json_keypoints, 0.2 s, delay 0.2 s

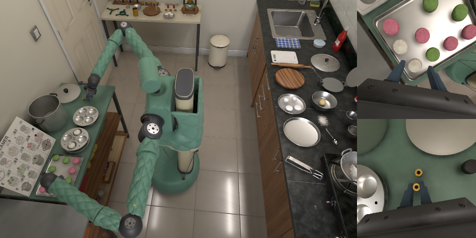R 677 -182 806, 48 13 -87, 26 -97 -1, 17. L 595 571 849, 20 -20 -96, -71 -71 0, 58. Base. Camera -199 1069 2274, 7 -60 -80, -100 -9 -2
{"right": {"points": [619.2, -197.5, 910.2, 672.1, -163.9, 806.3, 681.5, -199.3, 806.1]}, "left": {"points": [571.7, 594.7, 964.7, 567.6, 543.3, 849.5, 622.7, 598.6, 849.4]}, "base": [0.0, 0.0, 0.000]}

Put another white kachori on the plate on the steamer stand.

{"right": {"points": [619.4, -197.7, 910.1, 674.4, -172.1, 806.1, 679.6, -191.4, 806.0]}, "left": {"points": [571.0, 597.2, 943.7, 567.1, 546.3, 828.3, 622.0, 601.6, 828.3]}}
